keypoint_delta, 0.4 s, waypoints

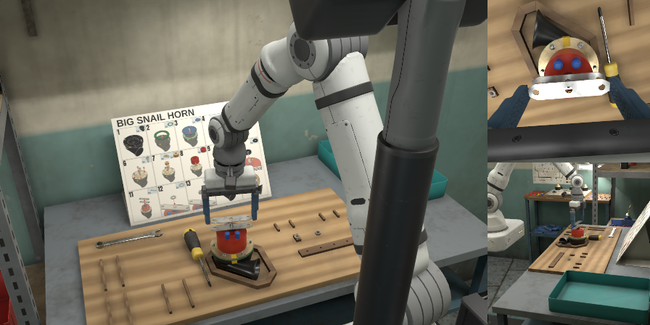R -39 693 963, 0 100 -1, -99 0 -14, 98. Base. Camera 1704, -1 50 87, 100 1 0

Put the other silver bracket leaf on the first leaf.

R500507504495501494504499493 B500500500
